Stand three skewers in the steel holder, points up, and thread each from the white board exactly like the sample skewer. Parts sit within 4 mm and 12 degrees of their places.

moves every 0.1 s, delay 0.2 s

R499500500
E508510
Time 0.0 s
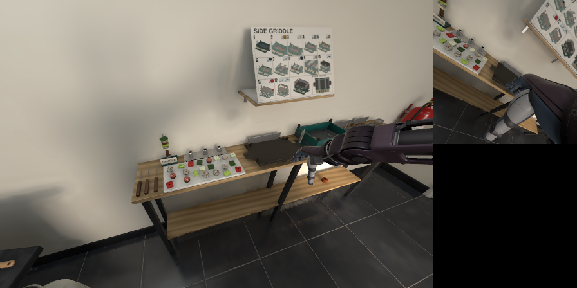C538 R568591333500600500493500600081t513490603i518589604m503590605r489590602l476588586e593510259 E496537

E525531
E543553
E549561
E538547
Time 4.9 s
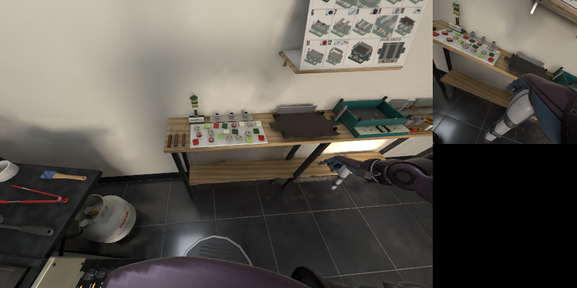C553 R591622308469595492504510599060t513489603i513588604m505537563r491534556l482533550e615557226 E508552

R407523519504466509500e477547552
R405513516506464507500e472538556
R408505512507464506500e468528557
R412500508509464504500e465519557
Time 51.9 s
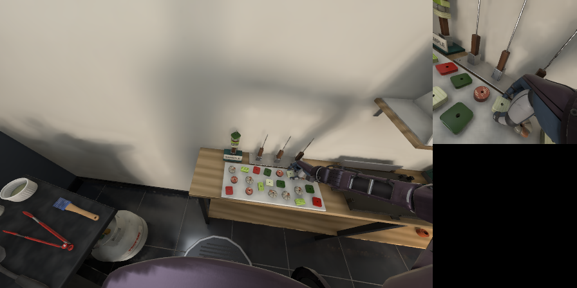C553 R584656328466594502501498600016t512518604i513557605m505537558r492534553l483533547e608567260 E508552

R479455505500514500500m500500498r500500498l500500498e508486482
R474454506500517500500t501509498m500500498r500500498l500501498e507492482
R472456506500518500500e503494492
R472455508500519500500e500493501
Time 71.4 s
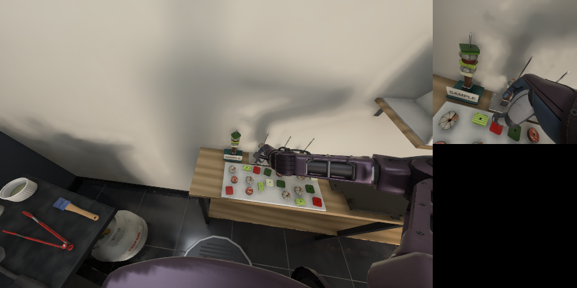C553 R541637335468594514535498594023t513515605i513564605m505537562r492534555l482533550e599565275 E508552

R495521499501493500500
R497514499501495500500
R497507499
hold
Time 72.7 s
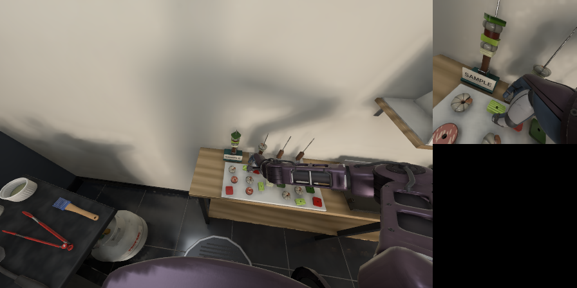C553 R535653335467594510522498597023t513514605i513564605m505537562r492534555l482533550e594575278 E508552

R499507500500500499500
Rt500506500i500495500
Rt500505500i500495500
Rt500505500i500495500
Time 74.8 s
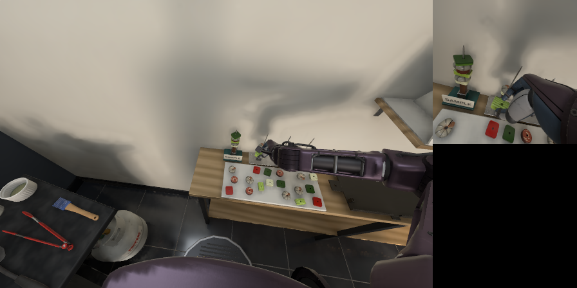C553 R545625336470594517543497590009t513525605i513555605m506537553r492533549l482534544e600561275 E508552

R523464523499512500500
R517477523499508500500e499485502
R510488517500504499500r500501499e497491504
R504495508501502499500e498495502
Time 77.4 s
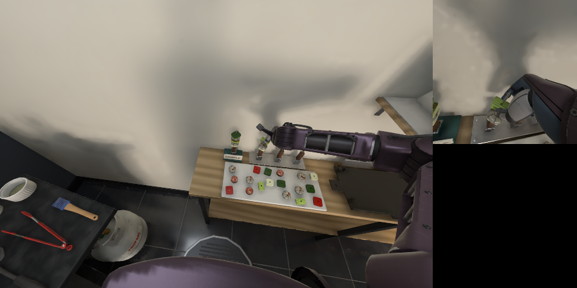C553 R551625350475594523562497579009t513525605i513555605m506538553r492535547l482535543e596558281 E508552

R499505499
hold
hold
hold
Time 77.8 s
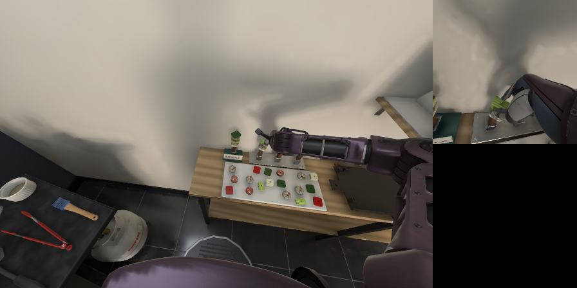C553 R551628350475594523562497579009t513525605i513555605m506538553r492535547l482535543e595560282 E508552

Rt501504499i501495499
R499500500500499500500t500499500i500499500
Rt500498500i500502500
R501499498t500496500i500504500
R507495490t500494500i500507500m500499502r500500501l500500501
R515492481500501500500t500498500i500502500m500499504l500500502
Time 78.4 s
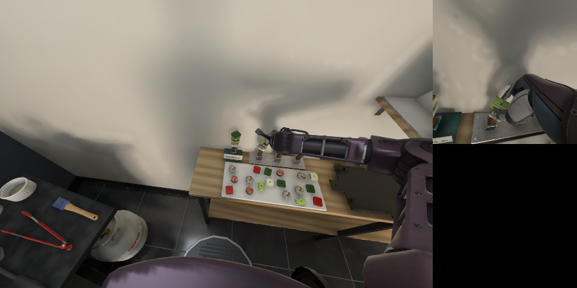C553 R551628350474594523561497579012t513522605i513556606m506538553r492535547l482535543e595560282 E508552

R523500471500504500500t500490500i500510500m500499506r500499505l500498504
R529513466500508500500i500508500m500499506r500499503l500499503
R530527465500511500500m500500505l501498503e515511475
R528534468500512500500r500499503l501499503e511515478
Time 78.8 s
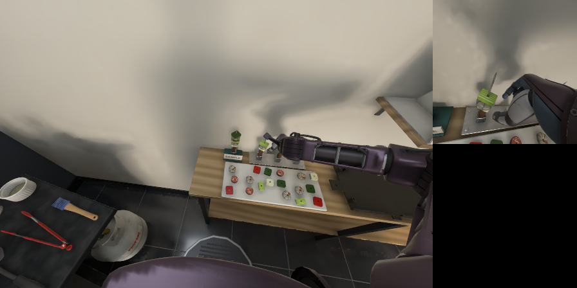C553 R558628342475594524564497577023t513515605i513564606m506537558r492534550l482534546e600560275 E508552

R526536470500512500500m500500502e508516481
R525534472500511500500
R519526478500509500500r500500502l500500501
R512517485500506500500
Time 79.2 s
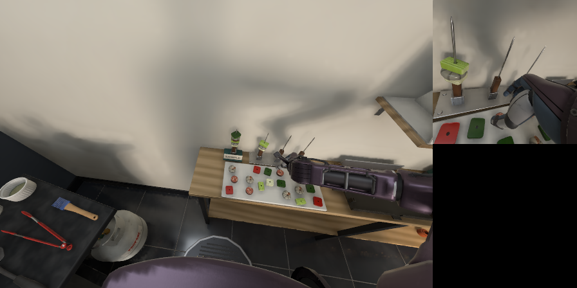C553 R570641329479594528575498566030t513510605i513569606m506536562r492533553l482533549e605565266 E508552

R505508493
hold
hold
hold
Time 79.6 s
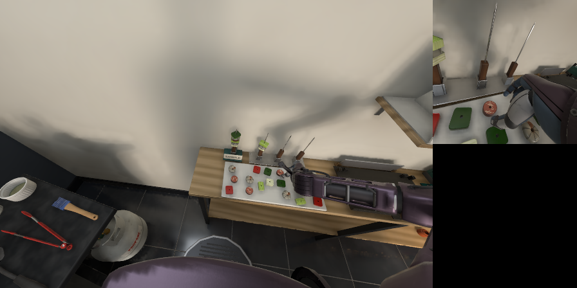C553 R575648324481594529580498560030t513510605i513569606m506536562r492533555l482533550e607569262 E508552

hold
R494508506
R490516512499501499500
R491520511
R495518506t500505500i500495500
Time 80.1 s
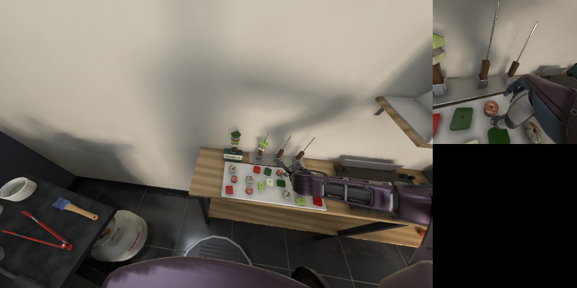C553 R574650326481594529580498560030t513510605i513569606m506536562r492533555l482533550e606570263 E508552

R498511501
R499504499501499500500i500495500
Rt500504500i500494500
Rt500504500i500494500
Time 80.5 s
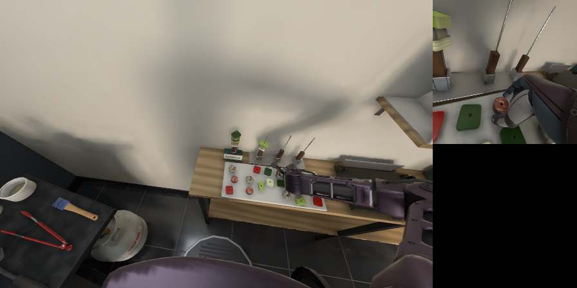C553 R572656328482594528580498559024t513514605i513564606m506536562r492533555l482533550e602575267 E508552

R499499500t499504500i500494500
Rt499505500i500494500
Rt500501499i500497499
Rt501506499i501494498
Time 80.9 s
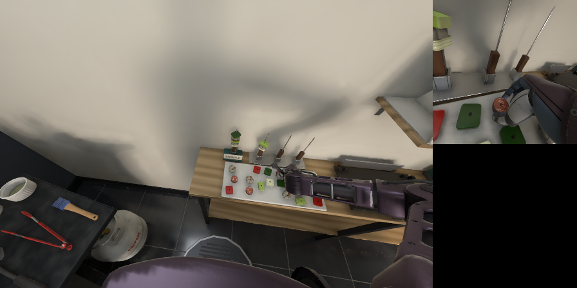C553 R572656328482594529580497560018t513517605i513559606m506536562r492533555l482533550e602575267 E508552

Rt501510498i501490497m500500497r500500498l500500498
Ri501491498l501500498
Rr500500497
R498493500m500500497l501500498
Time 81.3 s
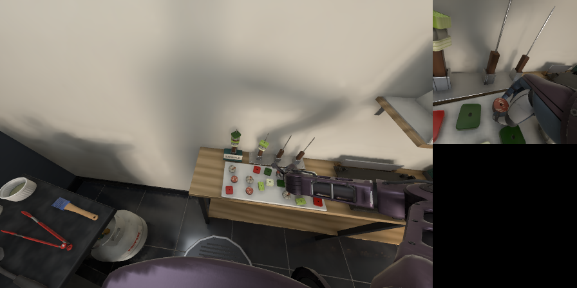C553 R572656328482594529580497560016t513518605i513557605m506536561r492533554l482533549e602575267 E508552

R498480500r500500498e505487498
R495465502m500500497r500500498l500500498e507480498
R490454504e507476499
R483448507m500500497r500500498l500500498e504476503
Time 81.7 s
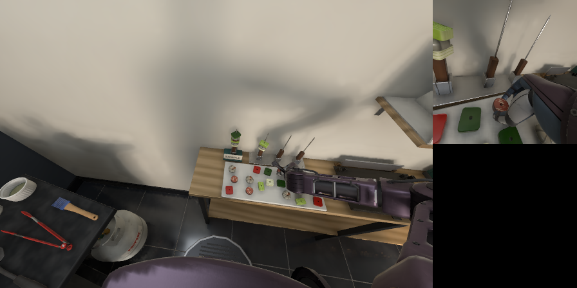C553 R572651328482594529580497560015t513519604i513556605m506536557r492533551l483533547e603573266 E508552

R480445509t500509498i501492498r499500498e501477506
R479447510e498478509
R478448511m500501499r500501499l500501499e496471513
R478450515
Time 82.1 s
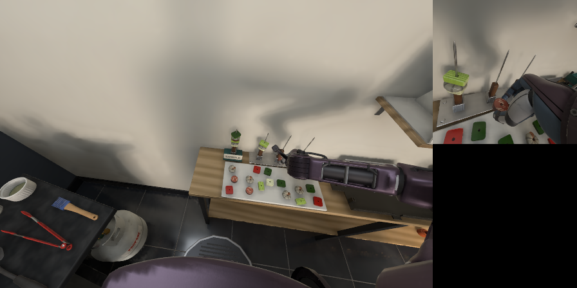C553 R566630331482594529580497560014t513520604i513555605m506536554r492533549l482533545e605563268 E508552

R478453522
R482463526
R487475525i501491498m500501499r499501499l500501499e480457522
R492488518e481460518
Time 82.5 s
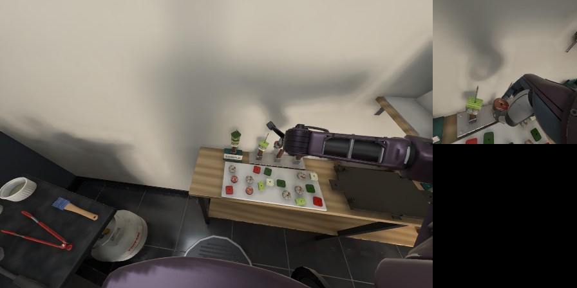C553 R558611338482594529580497560014t513520604i513555605m506537553r492534548l482534544e602553274 E508552

R497493509
hold
hold
Ri501492498r500501499
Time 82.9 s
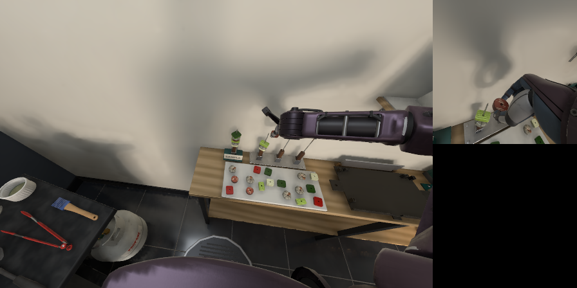C553 R555606344482594529580497560014t513520604i513555605m506538552r491535548l482535543e596541281 E508552

hold
hold
hold
hold
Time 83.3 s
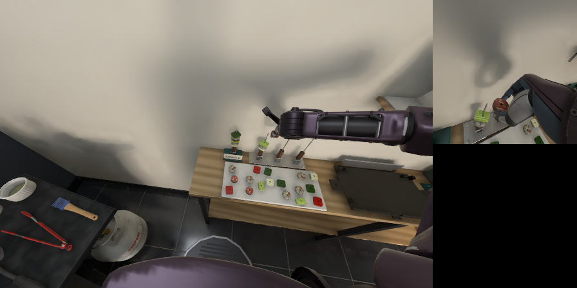C553 R555606344482594529580497560014t513520604i513555605m506538552r491535547l482535543e595541281 E508552

R495501505
R491502510
R488502514
R489502513
R493503508
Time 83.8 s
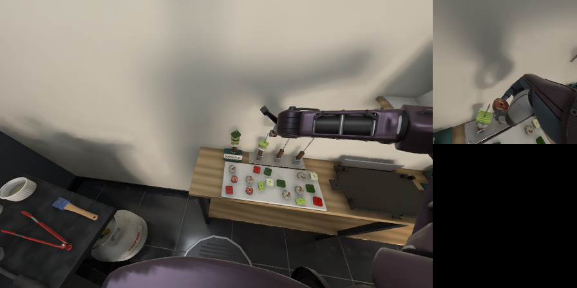C553 R554607347481594529580497560014t513520604i513555605m506538552r491535547l482535543e593542283 E508552

R497505502
R499508500
R499511499
R498518499
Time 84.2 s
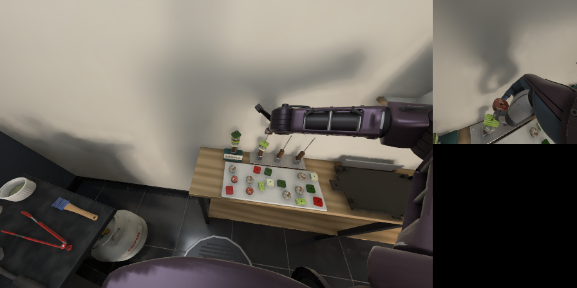C553 R551608350482594529580497560014t513520604i513555605m506538552r491535547l482535543e591543286 E508552

R498524499
R499529499e496516505
R499529499e494514506
R499522499
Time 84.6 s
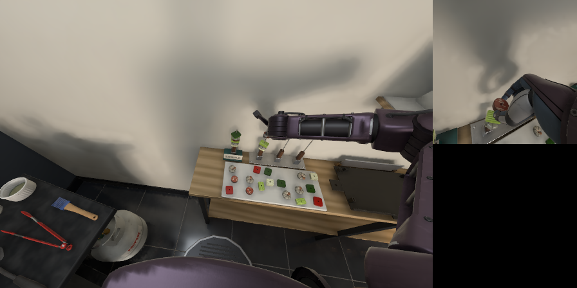C553 R551615350482594529580497560014t513520604i513555605m506538552r491535547l482535543e590547287 E508552

R499515499
R499506499
R499502499
hold
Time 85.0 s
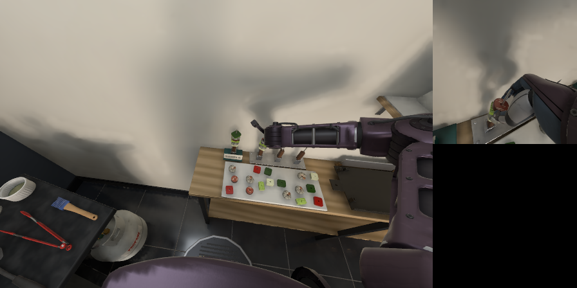C553 R551624350482594529580497560014t513520604i513555605m506538552r491535547l482535543e588552289 E508552

hold
Rt500504499i501496499
Rt500501500i500499500
Rt500498500i500502500
R500499498t500496500i500504500
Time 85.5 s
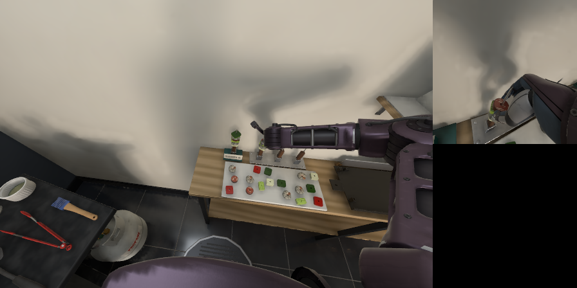C553 R551625350482594529580497560014t513520604i513555605m506538552r491535547l482535543e588552289 E508552

R505498489t500492500i500510500m500499502r500500501l500500501
R508498477500498500500t500498500i500504500m500499504r500498502l500498502
R499502466500493500500t500490500i500512500m500500505r500499505l500499504
R484507461500488500500t500493500m499500505r500499504e511504489
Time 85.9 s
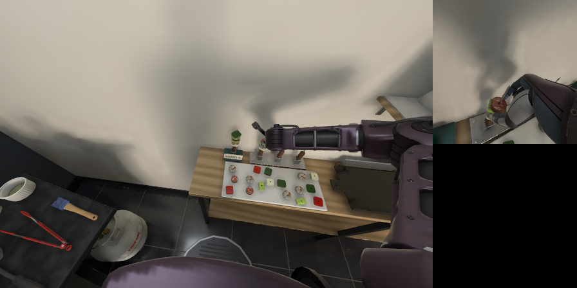C553 R553625348482594529580497560023t513514604i512562605m506538553r492535547l482535543e589552287 E508552

R468513464500484500500m499500505l500500502
R459518470499482500500m500499504r500500502l500500501
R454524479499481500500m500499503l500500501e484518514
R455529488500482500500r500500502e482526514
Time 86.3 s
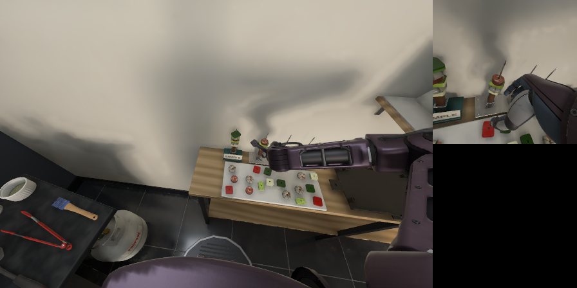C553 R545629334477594525568497573035t513507604i512572605m505537560r492534552l482533547e594554284 E508552

R458533498500483500500m500500501r500500502l501500501e480533512
R462534505500485501500l501500501e478532511
R470527508500488501500r500500502l500500501e483525507
R479519506500492500500l500500501e490520502
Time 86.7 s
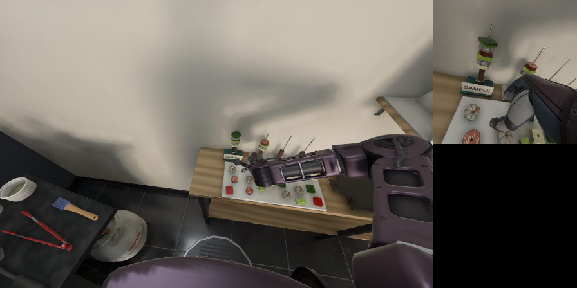C553 R528641329472594518548498588035t513507604i512572605m505536562r492534554l482533548e587565289 E508552

R490509502500496500500e497513498
R497503500
hold
hold
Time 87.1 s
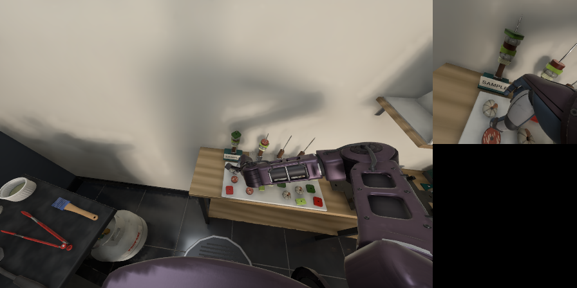C553 R521648331470594515539498592035t513507604i512572605m505536562r492534556l482533549e582573290 E508552

hold
R492508503
R485515505
R486520505
R492518502t500506500i500495500l500499501
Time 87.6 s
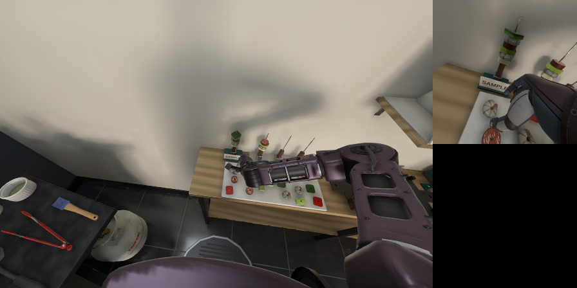C553 R520649332469594515539498592035t513507604i512572605m505536562r492534556l482533549e581574291 E508552

R498511500
Ri500495500
Rt500504500i500495500
R499500500t500504500i500495500
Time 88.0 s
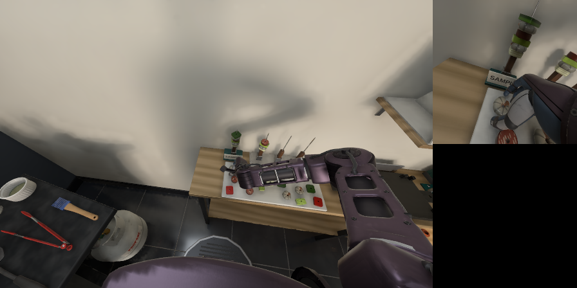C553 R517656333469594515539498592029t513511604i513568605m505536562r492534556l482533550e577580291 E508552

Ri500495500
Rt500504500i500495500
Rt499500500i500499500
Rt500504499i501495499m500500499r500500499l501501499
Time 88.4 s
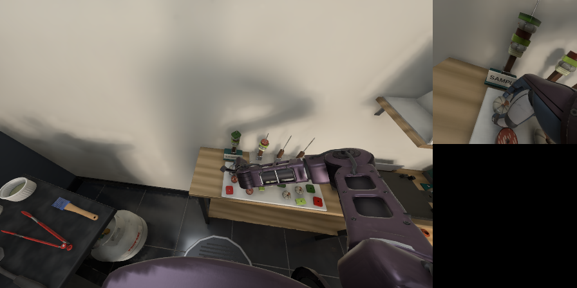C553 R517656333469594515539498592023t513515604i513563605m505536562r492534556l482532550e576580291 E508552

Rt500509499i501491498m500500497r500500497l501500498
Rt501509499l501500498
Rt501510499m500500497l501500498
R499493499i501492499m500500497r500500498l501500498e502493502
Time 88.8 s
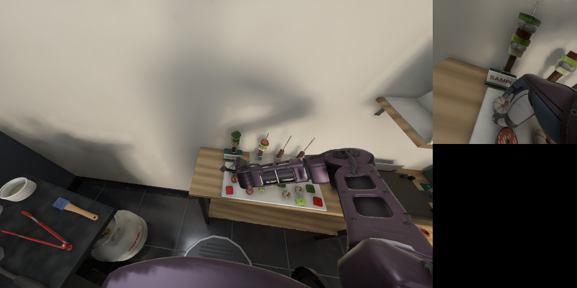C553 R517656333469594515539498592021t513516604i513561605m505537560r492534554l482533549e576580291 E508552

R500481499i501491499r500500498e505485503
R506467500500502500500t501508499m500500497r500500498l500500498e512477501
R516458501500506500500e519472497
R526454502500509500500m500500498r500500498l500500498e523468493
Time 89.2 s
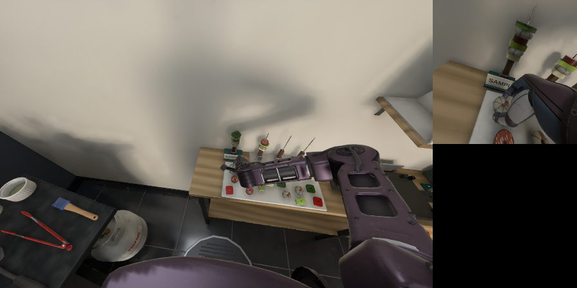C553 R517651333469594515540498592019t513517604i513561605m505537557r492534552l483533547e577577292 E508552

R531454503500512500500m500500498r500500498
R533455503500513499500
R534456503500513499500
R534457504500512500500m500501499r500501499l500501499e522469483
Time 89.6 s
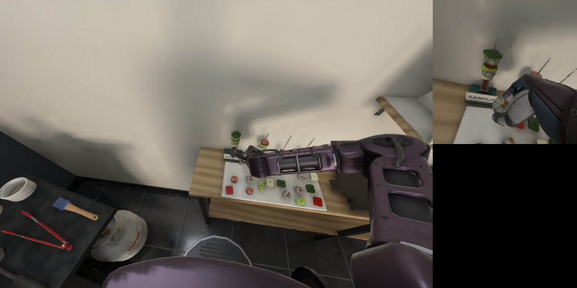C553 R528633334471594519552498586020t513516605i513560605m505537554r492533549l482533545e586565290 E508552

R535458506500512500500e519469483
R535461511500512499500e514465485
R536465518500512499500e509469488
R531474521500510500500i501492498r499501499l500501499
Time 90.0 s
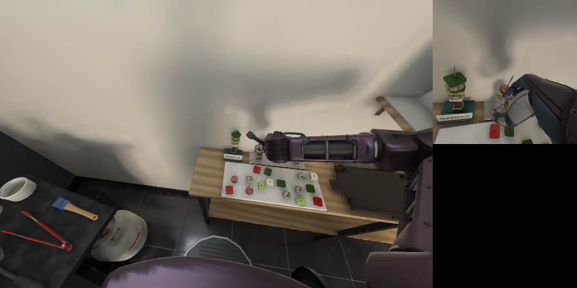C553 R542616337475594524566498575020t513516605i513560605m505537553r492534548l482534544e594554283 E508552

R524483519500506500500
R514490513500503500500
R505496506
R500498501r500501499
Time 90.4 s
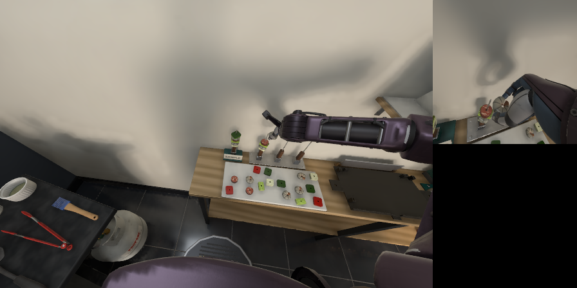C553 R554607345478594526574498568020t513516605i513560605m505538553r491535548l482535543e598545279 E508552

hold
hold
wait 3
R494501505
R490502510
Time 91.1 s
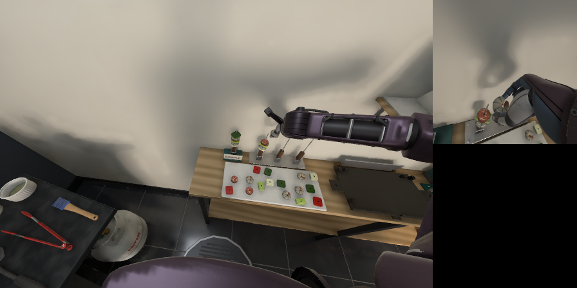C553 R555606346478594527574498567020t513516605i513560605m505538553r491536547l482535543e598545278 E508552

R487503513
R488503512
R492503507
R496505502
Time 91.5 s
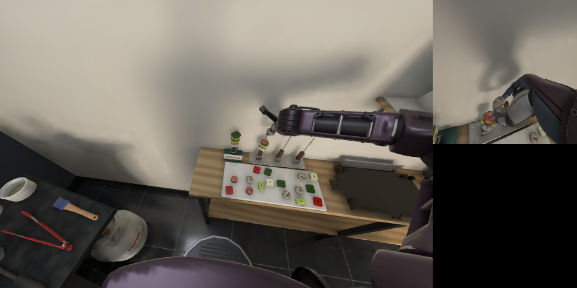C553 R552607350478594526574498567020t513516605i513560605m505538553r491536547l482535543e595545282 E508552

R499508499
R499511499
R499516499e499506502
R499521499e496508504
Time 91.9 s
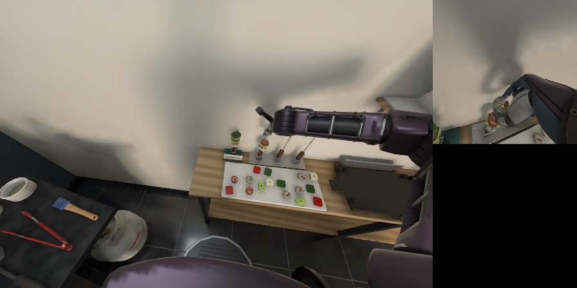C553 R551610351478594527574498567020t513516605i513560605m505538553r491536547l482535543e593547284 E508552

R499523499
R499521499
R499516499
R499512499
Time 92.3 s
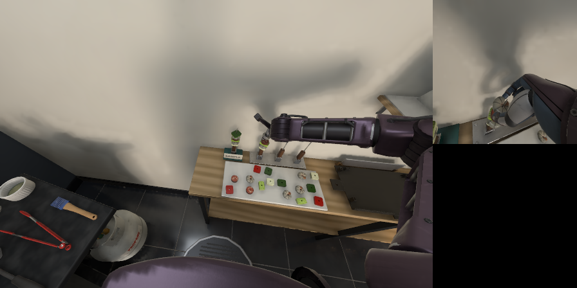C553 R551617351478594527574498567020t513516605i513560605m505538553r491536547l482535543e592549285 E508552

hold
R499502499
hold
hold
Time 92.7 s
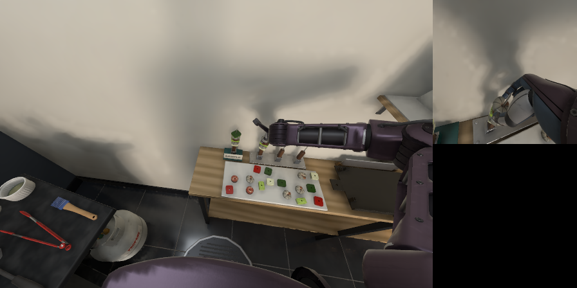C553 R551621351478594527574498567020t513516605i513560605m505538553r491536547l482535543e591552286 E508552

hold
Rt500505499i500496499
Rt499500500i500499500
Rt500498500i500502500
R500499498t500496500i500504500
R506499491t500493500i500507500m500499502r500500501l500500501
R513501482500499500500t500498500i500502500m500499504r500498502l500498502
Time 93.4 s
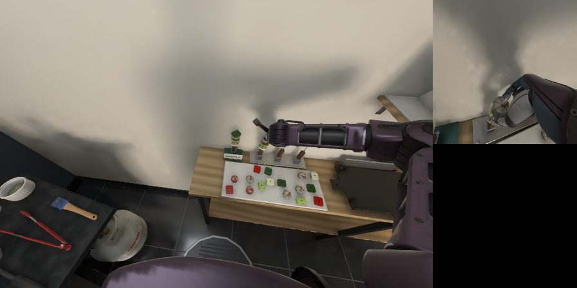C553 R551621351478594527574498567022t513515605i513562605m505538553r491536547l482535543e591552286 E508552

R518510473500498500500t500495500i500506500m500500505r500498505l500498504
R518522467500497500500m500500505r500499503l500499503
R514534467500496500500m500500505r500500502e517517478
R509540469500496500500r500500502l501500501e512524481
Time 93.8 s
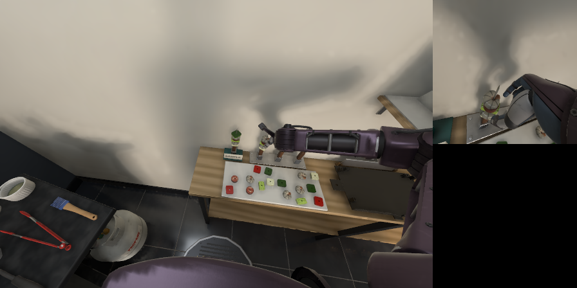C553 R555623345478594526573498568029t513510605i513567605m505537557r491534549l482533545e597553280 E508552

R506541472500496499500l501500501e510529481
R505539474500496499500m500500501l501500501e508527482
R504529481500496500500r500500502l500500501
R503519487l500500501
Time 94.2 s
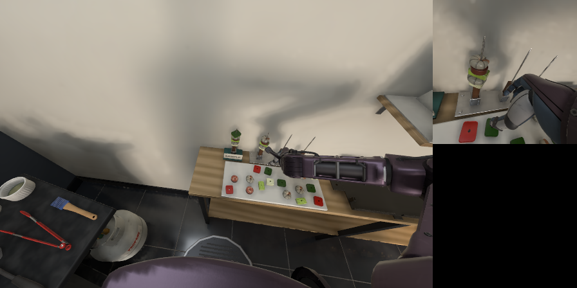C553 R560638332477594525570498572034t513507605i513571605m505537561r492534552l482533547e602562272 E508552

R501509494r500500502l500500501
Rr500500502l500500501
Rl500500501
Rl500500501
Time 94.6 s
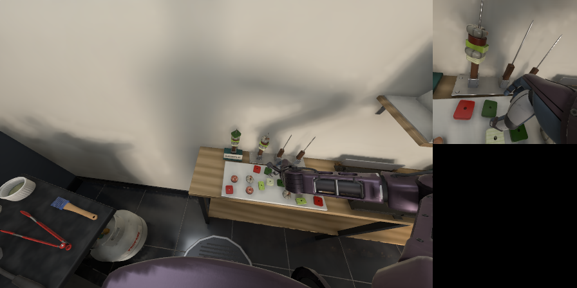C553 R562647327476594524567498574034t513507605i513571605m505537562r492534554l482533548e603568269 E508552

hold
Rl501500501
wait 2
R493507505
R488515509e488514509
R489520508
R494518504t500505500i500494500
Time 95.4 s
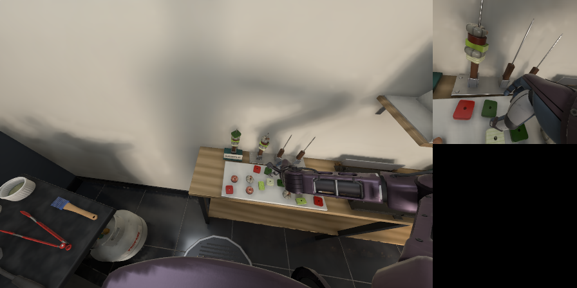C553 R561648328476594524567498574034t513507605i513571605m505537562r492534556l482533550e602569270 E508552

R498512500
hold
R499500499t499504500i500495500
Rt499504500i500495500
